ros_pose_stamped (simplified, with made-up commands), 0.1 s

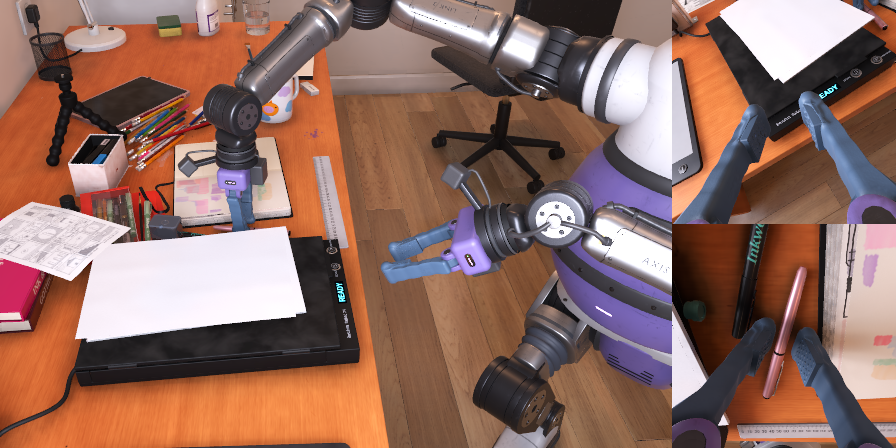R 476 -573 23, 0 0 -100, -85 -52 0, 17. L 525 -213 153, 37 -78 -51, -91 -43 0, 28. Camera 1095 172 694, -62 -53 -58, -65 76 0
right_pose: {position: {x: 0.4759, y: -0.5729, z: 0.0234}, orientation: {x: -0.871, y: 0.490, z: 0.000, w: 0.002}}
right_gripper: {position: 0.0170}
left_pose: {position: {x: 0.5250, y: -0.2134, z: 0.1530}, orientation: {x: 0.734, y: -0.467, z: 0.418, w: 0.264}}
left_gripper: {position: 0.0278}

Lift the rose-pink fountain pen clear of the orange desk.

right_pose: {position: {x: 0.4760, y: -0.5739, z: 0.0144}, orientation: {x: -0.878, y: 0.479, z: 0.000, w: 0.002}}
left_pose: {position: {x: 0.5250, y: -0.2137, z: 0.1528}, orientation: {x: 0.734, y: -0.467, z: 0.418, w: 0.264}}
